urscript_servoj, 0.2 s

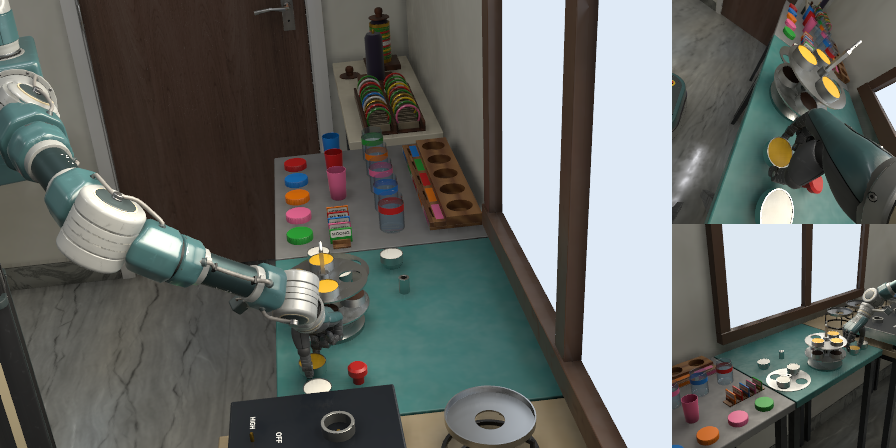R joints 49 75 -85 79 133 -41 -88, 442 -394 832, 0 0 -100, 51 86 0, 29, tips 15 16 124, 15 75 126, 6 43 73, -10 40 65, -21 39 59. Torso joints 784. Base. Camera 125 -1631 1745, 26 85 -46, 94 -34 -9
servoj([0.8615, 1.3154, -1.4845, 1.3826, 2.3294, -0.7237, -1.5336])
rq_move(178)
set_thumb([0.015, 0.016, 0.124])
set_index([0.015, 0.075, 0.126])
set_middle([0.006, 0.043, 0.073])
set_ring([-0.010, 0.040, 0.065])
set_little([-0.021, 0.039, 0.059])
set_torso([0.784])
set_base([0.000, 0.000, 0.0000])

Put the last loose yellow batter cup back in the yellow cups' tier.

rq_move(220)
set_thumb([0.016, 0.027, 0.123])
set_index([0.016, 0.064, 0.124])
set_middle([0.006, 0.043, 0.070])
set_ring([-0.010, 0.040, 0.062])
set_little([-0.020, 0.039, 0.056])
set_base([0.000, 0.000, 0.0002])
